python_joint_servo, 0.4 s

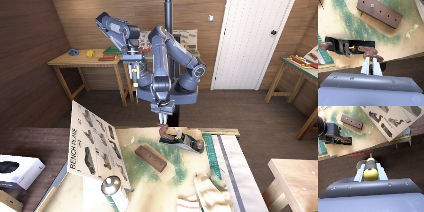R joints -109 -14 -63 118 -37 75 54, 328 -129 317, 25 4 -97, 4 -100 -3, 32. L joints -62 67 -71 93 -134 -65 -22, 477 63 140, -1 0 -100, -11 -99 0, 9. Torso joints 588. Base. Camera 1038 204 670, -77 -22 -59, -24 97 -5
right.servo_j([-1.897, -0.247, -1.105, 2.059, -0.645, 1.303, 0.942])
right.gripper.move(0.032)
left.servo_j([-1.082, 1.168, -1.236, 1.626, -2.337, -1.132, -0.376])
left.gripper.move(0.009)
torso.move(0.588)
base.move(0.000, 0.000, 0.000)

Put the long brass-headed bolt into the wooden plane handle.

right.gripper.move(0.000)
left.servo_j([-1.079, 1.174, -1.230, 1.628, -2.332, -1.124, -0.377])
left.gripper.move(0.000)
